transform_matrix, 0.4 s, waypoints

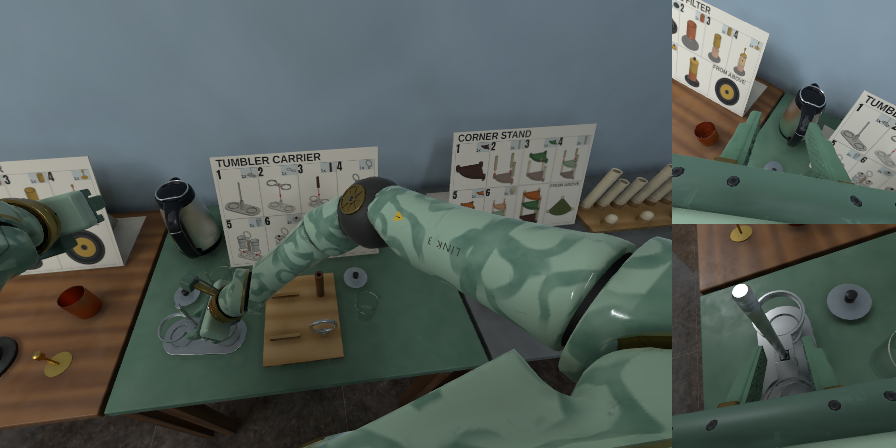R 457 158 848, 26 66 -71, 93 -37 1, 40. L 552 225 1146, 84 4 -54, 6 -100 1, 50. Base. Camera 111 -30 1463, 61 -25 -75, -38 -92 0
right matrix: 0.252 0.931 0.264 0.457 0.659 -0.365 0.657 0.158 0.708 0.008 -0.706 0.848; gripper: 0.040
left matrix: 0.542 0.058 0.839 0.552 0.039 -0.998 0.044 0.225 0.840 0.009 -0.543 1.146; gripper: 0.050
base: 0.000 0.000 0.000

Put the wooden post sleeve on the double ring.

right matrix: 0.252 0.931 0.265 0.454 0.659 -0.365 0.657 0.153 0.708 0.009 -0.706 0.855
left matrix: 0.541 0.058 0.839 0.552 0.039 -0.998 0.044 0.225 0.840 0.009 -0.543 1.146
